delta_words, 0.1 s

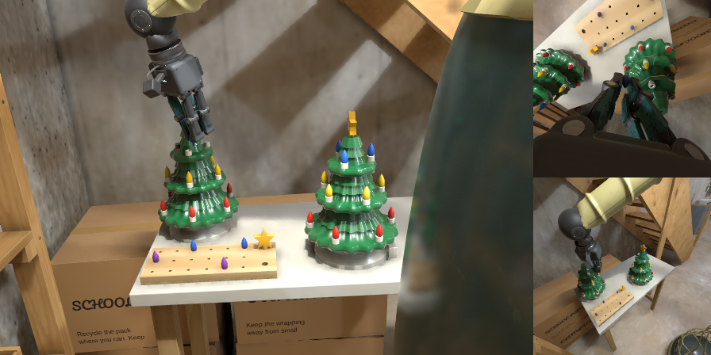R -150 228 881, 21 95 23, -71 -1 70, 12. Base. Camera 504, -2 36 93, 100 6 0

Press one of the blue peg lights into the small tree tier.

R right 7 up 30 away 57 tipaway 0 close 11 B500500500
